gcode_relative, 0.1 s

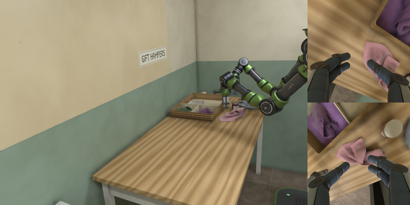R 583 -285 966, 9 13 -99, -54 -82 -16, 39, tips 0 -28 145, 12 28 147, -12 28 146. L 601 -101 910, 0 0 -100, 40 -92 0, 36, tips 0 27 145, 12 -26 147, -12 -26 146. Base. Camera 215 1605 1500, 47 -83 -29, -88 -47 -8

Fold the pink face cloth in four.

T1 G91 G1 X-1.1 Y-4.4 Z-0.7 A-0.1 B0.1 C-1.5 S39.0
T2 G91 G1 X2.6 Y-5.7 Z-10.9 A-0.1 B-0.1 C-0.5 S36.0
